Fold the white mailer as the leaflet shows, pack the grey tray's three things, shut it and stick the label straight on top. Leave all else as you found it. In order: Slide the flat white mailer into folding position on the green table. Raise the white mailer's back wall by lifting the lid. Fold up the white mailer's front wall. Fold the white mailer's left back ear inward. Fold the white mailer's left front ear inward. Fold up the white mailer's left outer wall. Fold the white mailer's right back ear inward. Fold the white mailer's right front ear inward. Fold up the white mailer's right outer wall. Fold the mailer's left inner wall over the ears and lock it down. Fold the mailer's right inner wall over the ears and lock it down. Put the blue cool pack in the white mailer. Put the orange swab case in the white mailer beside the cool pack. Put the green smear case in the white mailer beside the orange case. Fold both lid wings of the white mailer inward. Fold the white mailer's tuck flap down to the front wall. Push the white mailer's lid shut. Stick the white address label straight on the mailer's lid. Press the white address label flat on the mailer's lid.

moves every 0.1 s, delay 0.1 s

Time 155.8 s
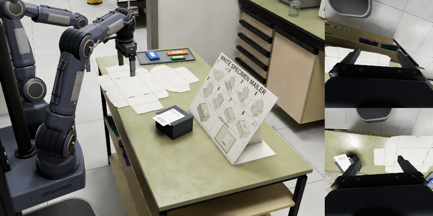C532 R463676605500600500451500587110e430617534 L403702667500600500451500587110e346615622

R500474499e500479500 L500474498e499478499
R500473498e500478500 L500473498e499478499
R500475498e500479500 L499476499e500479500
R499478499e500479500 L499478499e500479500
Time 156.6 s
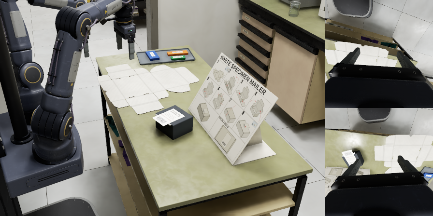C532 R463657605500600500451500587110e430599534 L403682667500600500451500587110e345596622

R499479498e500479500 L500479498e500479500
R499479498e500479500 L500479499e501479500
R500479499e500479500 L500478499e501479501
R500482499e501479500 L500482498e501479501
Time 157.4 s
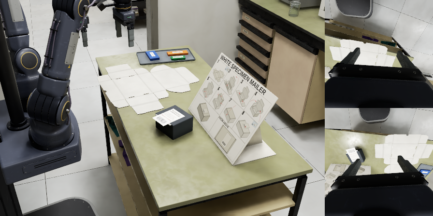C532 R463645605500600500451500587110e431585534 L403671667500600500451500587110e346583622

hold
hold
B500501499
B500506496
B499516490
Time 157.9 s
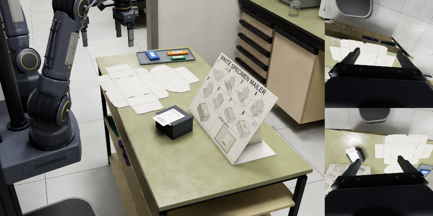C532 R463645605500600500451500587110e430585534 L403671667500600500451500587110e346583623

B499526482
B499536475
B499544470
B498552465
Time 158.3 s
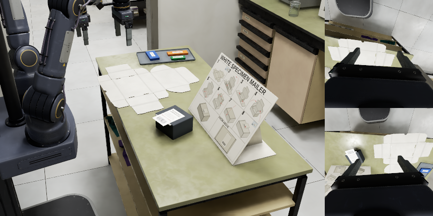C532 R460645610500600500456500590110e422585542 L404671675500600500456500590110e344583637

B498558461
B499564456
B500568454
B499570453
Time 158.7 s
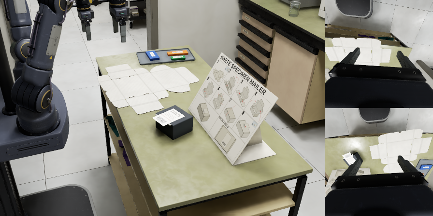C532 R455645621500600500467500595110e409585559 L407671692500600500467500595110e343583662

B499572451
B499571452
B499568454
B499565456
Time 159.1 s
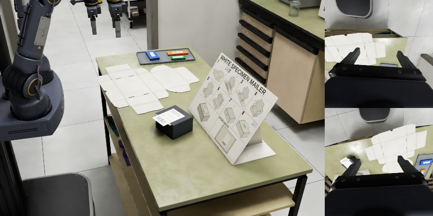C532 R451645635500600500481500598110e397586579 L413671712500600500481500598110e346583690

B499559460
B499553464
B499545469
B499536475
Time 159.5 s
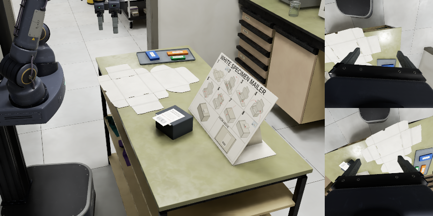C532 R449645646500600500492500600110e389585596 L421671727500600500492500600110e351583712

B499527481
B499517489
hold
hold
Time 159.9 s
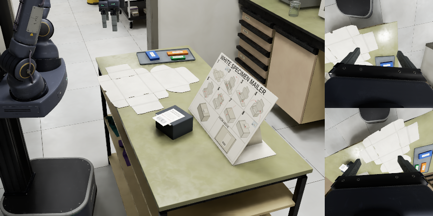C532 R448645651500600500497500600110e387585602 L424671733500600500497500600110e353583720

hold
hold
hold
R501515498504508505460 L515509494495489503460
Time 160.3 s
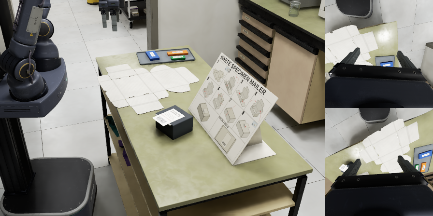C532 R448645650500600500497500600110e387585602 L424671733500600500497500600110e353583719

R503530496508516510460 L531517488491477505460
R507538495510519513460 L539522485489472507460
R505538495510519513500 L539522485489472506460
R504537495510520512460 L539521485488472506460
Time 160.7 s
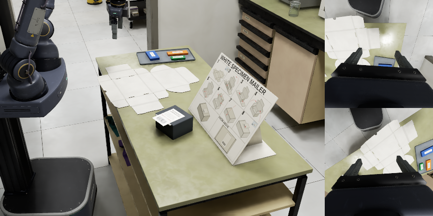C532 R450657650487598512519491598089e394588600 L437678729494599486466511593083e373588724

R503536496510520512471 L539521485488472506460
R505536497510519513500 L539521485489472506460
R506535496510519512500 L539520486489472506460
R506536496510520513500 L541520486489471506460
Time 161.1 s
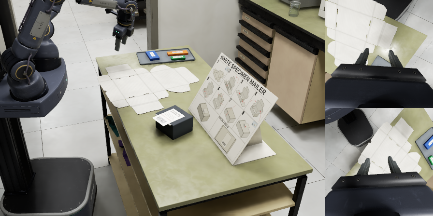C532 R453673648475592531548484586052e402593596 L454687723494594467430520569045e391598727

R505534497510519512500 L540520487489472506463
R506535497510519512500 L541521486488472506500
R507534496510519512500 L540520487489472505500
R507534496510519512500 L541519487489472505500
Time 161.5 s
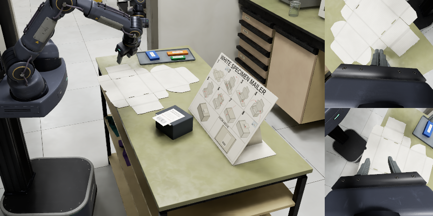C532 R456688647471581551573484567052e412600592 L472697717502587451407520532000e404609729

R507535496509519512500 L542520487489472506500
R507535496510519512500 L542520487488472506500
R508535496510518512500 L542520488489472505500
R507533496510516511500 L540520489490473505500
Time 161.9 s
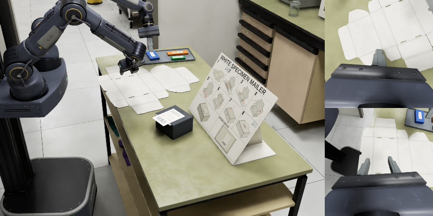C532 R459703646474567569590491542052e421611586 L489705712516579441401512490000e414622729

R506532497510513510500 L538522490490474505500
R504529498509509507500 L530523492492480504500
R502528498509506505500e517534491 L521526494494485503500
R500526499510503504500 L511529496497492501500
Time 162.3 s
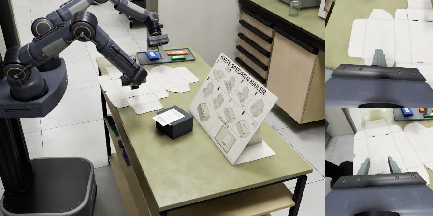C532 R462717645479554582597499525052e429625580 L504715709530573439410501457000e421634728

R499525499509501503500 L504531499499496500500
R499519500506500501500 L501523500
R499513500 L499514500
R498509500 L499509499
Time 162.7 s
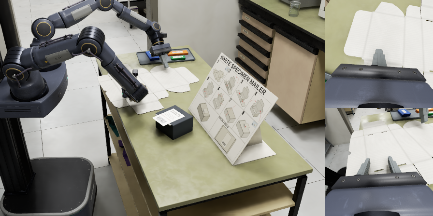C532 R462726645479544587597500524052e434636577 L506727708533572439412500452000e423641728

R499509499 L499508500
L499505500
R499502499
hold
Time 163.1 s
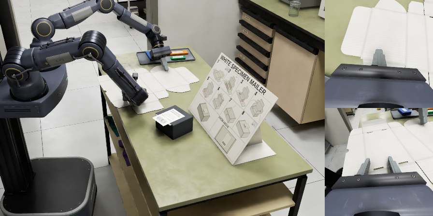C532 R462729645479543588597500524052e434638577 L506729708533572439412500452000e424643729

hold
R493504498499501500500 L495503497500501500500
R487505496 L490504494
R480506494499502500500 L483504490500503501500
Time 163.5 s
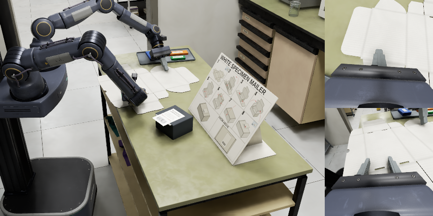C532 R460729645479543588597500523052e434637576 L505729708534571439412501452000e423642729

R476506492498503500500 L479505486500504501500
R472506490498503500500 L477505484500504501500
R471506490498503500500 L475505483500504502500
R472506490498503500500 L475505483500504502500
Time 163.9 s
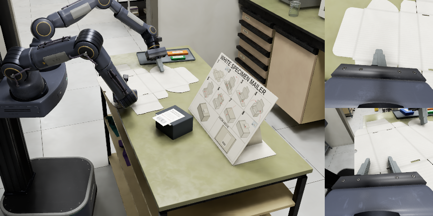C532 R449729642483542589598500519052e431634570 L498729703532572438410501456000e421636730

R474506490497503500500 L476505483500504501500
R476506491497502500500 L478505484500504502500
R480506493498502500500 L481505487500503502500
R487506495 L487505491
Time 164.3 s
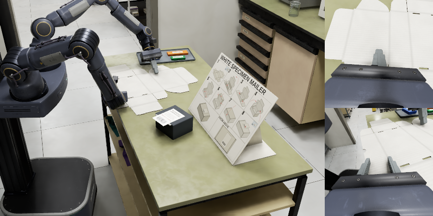C532 R441729639487542590599500515052e429632565 L491729698530572437409502459000e418632731

hold
hold
R498506498
R499503498 L495503497
R504492497496500500500 L493494498
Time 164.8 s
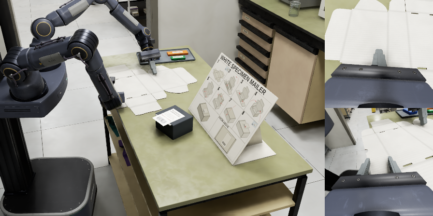C532 R439729639487541590599500515052e429631564 L490729698529572437409502459000e418632731

R512480497494500499500 L490485501501500502500
R526478497492500498500 L486480508502497501500
R541486494489501498500 L480483513503495502500
R552495492487501498500 L475491518504493502500
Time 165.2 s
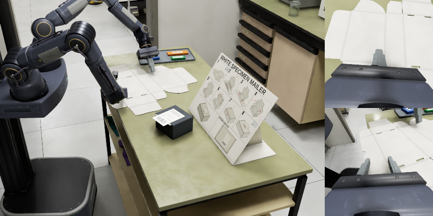C532 R447723637488550586599500514052e426622570 L486724700529573439410500457000e413623732

R557499492487501497500e507499531 L472495521505492502500
R560501491486501497500 L468498525505491502500
R558501491486501497500 L467500525505491502500
R559501491486502497500 L466502524505490503500
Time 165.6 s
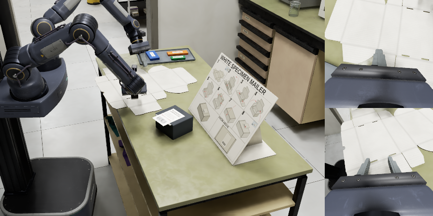C532 R472722633491566574599499513052e429623582 L474722709534578448416501446000e404614735

R559501491486502497500 L467502523505490503500
R556503491487501497500 L470504522505492502500
R552507491488501497500 L474507519505493502500
R539514493491501497500 L481513513503495502500
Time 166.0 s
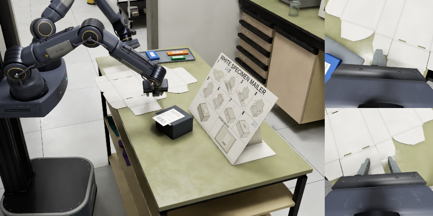C532 R496723630494579560599498512052e434636592 L461724719538583458423503436000e396609737

R525519495494501498500 L488517508502497501500
R512517497497501499500 L494515503
R504512498 L498509500
L499503499
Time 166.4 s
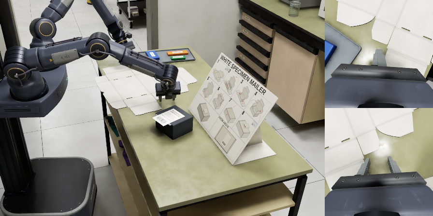C532 R506729629497584554599497511052e437647594 L457730722538584462426503433000e397612740

R498501499 L499501499
hold
hold
R493500496 L495500497
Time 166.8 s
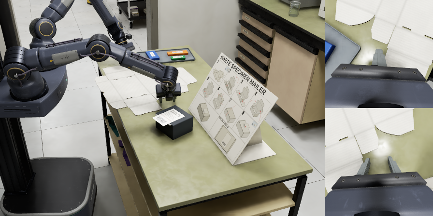C532 R506730628497584554599497511052e437647594 L457730722538584462426503433000e397612740

R486500492500501500500 L491500495500501500500
R478500488500502500500 L486500492500502500500
R473500487500503500500 L483500491500503500500
R470500485500504500500 L482500490500504501500
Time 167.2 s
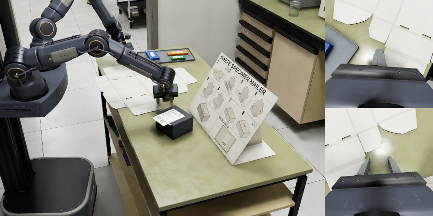C532 R500730625498584554600497509052e435637591 L454730720538584461425504434000e394611742

R470500485500504500500 L482500490500504501500
R471500485500503500500 L482500490500504500500
R472500486500503500500e491481494 L483500490500504500500
R476500488e493485496 L486500492
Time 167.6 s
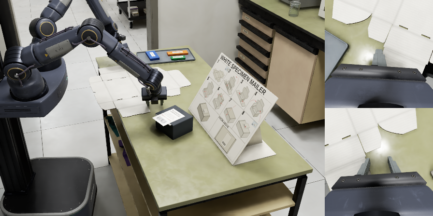C532 R489730620501584554600496503052e430626587 L447730717536584459421504438000e391610743

R481500491499502500500e495490495 L488500494500502501500
R490500495 L493500496
L496500498499501500500
hold
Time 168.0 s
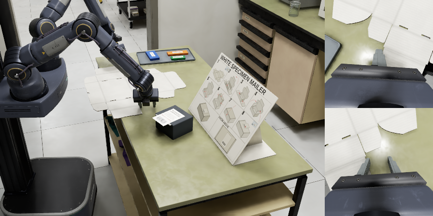C532 R483730617503584554600496500052e428622585 L443730715535584459420504440000e390610743

R499500499 L499500499
R499498500 L500498499
R497488502502499501500 L506486500
R493477505504499501500 L514472501499501499500
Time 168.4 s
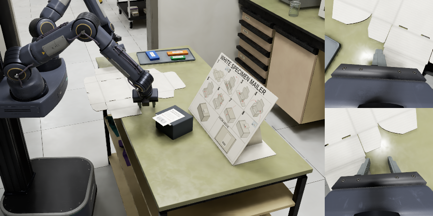C532 R482730617502584554600497501052e428621585 L443730715534584458420503441000e390608742

R482476510507498501500 L525470501497503498500
R470484516510497501500 L534478500494505497500
R459493520513496502500 L546487498492508496500
R452497522515495502500 L553493497490509494500
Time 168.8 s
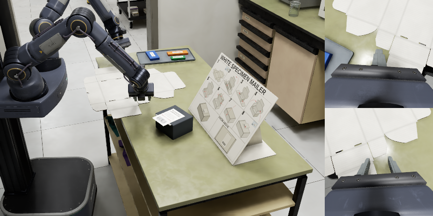C532 R473722622499578563600498504052e424616580 L455720715534580451417502445000e394608738

R449499523516495502500 L556496496489509494500
R450499522516495502500 L556496497489509494500
R451501521516495503500 L558495497488510493500
R457504518516496503500e507518483 L556496497488509493500
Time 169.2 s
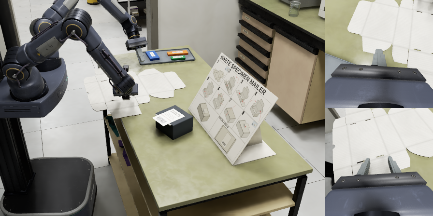C532 R452722632492561579599499511052e423618570 L479718714532568434410501457000e408625740

R469510513514497502500 L551499498490508494500
R479514508512498501500 L545501498491507494500
R489516503508499501500 L535508498493505495500
R495515501 L524516499495503496500
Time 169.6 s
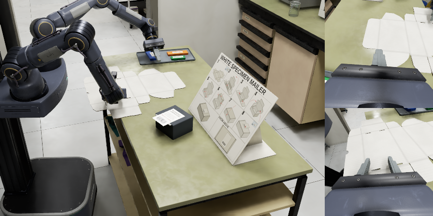C532 R441726637487545588599500514052e427628564 L500718713528555422405503468000e420649737

R498511500 L513514499
L504505500499500499500
hold
hold
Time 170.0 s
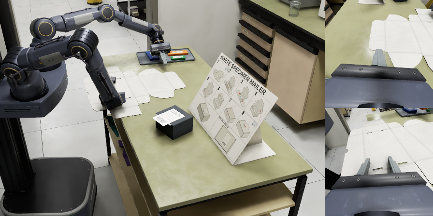C532 R440729637487543590599500515052e429631564 L505723713527552419405504470000e422658735

hold
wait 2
L499498499
hold
hold
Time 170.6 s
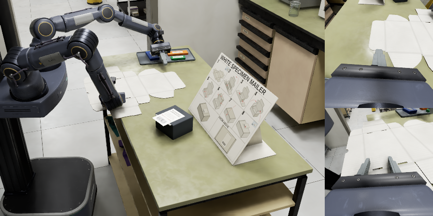C532 R440729637487542590599500515052e429631564 L505722713528552419405504470000e422658735

hold
R499504498500500495500
R498504498501500490500
R498504497502500487500
R498504497503501485500
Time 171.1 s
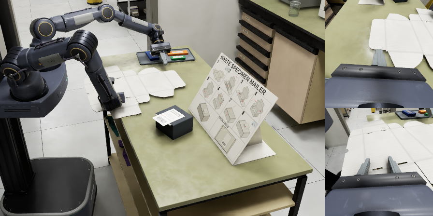C532 R440729637490541591598491515052e428633560 L505722713528552419405504470000e422658735

R498504498503501486500
R499504498502500488500
R500504498500500492500
hold
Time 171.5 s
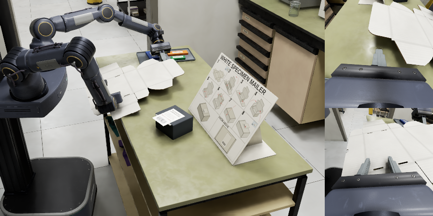C532 R439729637497536593595472513052e426636554 L505722713528552419405504470000e422658735

hold
hold
R501505499 L503499486
R501507499 L507497473
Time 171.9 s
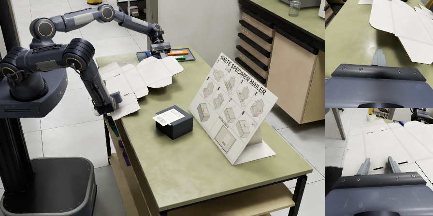C532 R439729637498536593595471513052e426636554 L505723713528552419405504470000e422657735

R501508499497501503500 L507491469501503498500
R502510498495501506500 L503483475501506497500
R503511499494501510500 L497472482501509495500
R504511499492501513500 L490464489502512494500
